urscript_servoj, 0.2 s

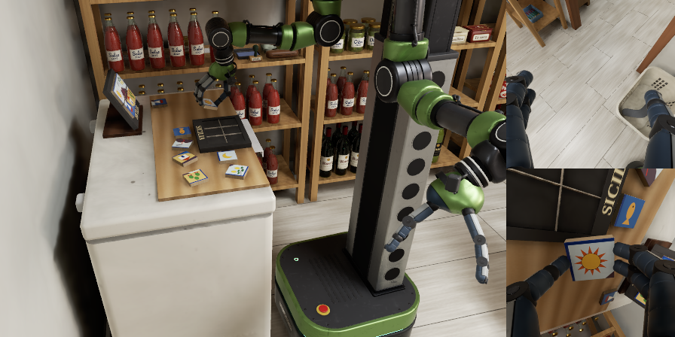R joints 1 -8 106 -14 -110 -17, 446 -258 944, 44 -5 -90, 86 29 41, 48, tips 0 -32 145, 12 33 147, -12 33 147. L joints 90 -1 98 54 -102 25, 242 653 1012, 54 50 -67, 58 -81 -13, 126, tips 0 75 145, 12 -74 147, -12 -74 147. Torso joints 798. Base. Camera 684 1091 1536, -23 -81 -53, -96 28 -1
servoj([0.0185, -0.1457, 1.8562, -0.2457, -1.9199, -0.3040]) # right
rq_move(157) # right
set_thumb([0.000, -0.032, 0.145]) # right
set_index([0.012, 0.033, 0.147]) # right
set_middle([-0.012, 0.033, 0.147]) # right
servoj([1.5763, -0.0146, 1.7171, 0.9417, -1.7879, 0.4310]) # left
rq_move(0) # left
set_thumb([0.000, 0.075, 0.145]) # left
set_index([0.012, -0.074, 0.147]) # left
set_middle([-0.012, -0.074, 0.147]) # left
set_torso([0.798])
set_base([0.000, 0.000, 0.0000])

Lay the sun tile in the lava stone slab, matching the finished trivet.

servoj([-0.1175, -0.2277, 1.9080, -0.4895, -1.8224, -0.6063]) # right
rq_move(186) # right
set_thumb([0.000, -0.016, 0.141]) # right
set_index([0.012, 0.019, 0.144]) # right
set_middle([-0.012, 0.019, 0.144]) # right
set_base([0.000, 0.000, 0.0002])
